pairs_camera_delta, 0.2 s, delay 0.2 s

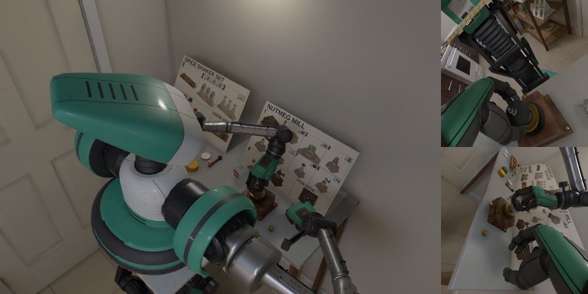R 252 256 1194, 23 54 81, -45 -68 58, 33, tips 15 23 124, 24 70 125, 6 71 125, -10 40 66, -22 39 59. L 137 139 1365, 1 71 70, 70 -51 51, 44, tips 12 -16 124, 24 -75 125, 6 -75 125, -10 -43 56, -22 -42 51. Base. Camera 2051, -1 -72 -70

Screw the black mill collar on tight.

R: position x=-1 y=+0 z=+0 grip=-1 thumb thumb_x=+0 thumb_y=+0 thumb_z=+0 middle middle_x=+0 middle_y=+0 middle_z=-1 ring ring_x=+0 ring_y=+0 ring_z=+0 little little_x=+1 little_y=+1 little_z=-1 | L: position x=-1 y=+1 z=+0 rotation rx=+0.3 ry=-9.5 rz=-9.5 grip=+6 thumb thumb_x=-1 thumb_y=+4 thumb_z=+0 index index_x=+0 index_y=-4 index_z=+0 middle middle_x=+0 middle_y=-4 middle_z=+0 ring ring_x=+0 ring_y=+1 ring_z=+0 little little_x=+1 little_y=+1 little_z=+0 | base forward=+0 left=+0 turn_left=+0.0
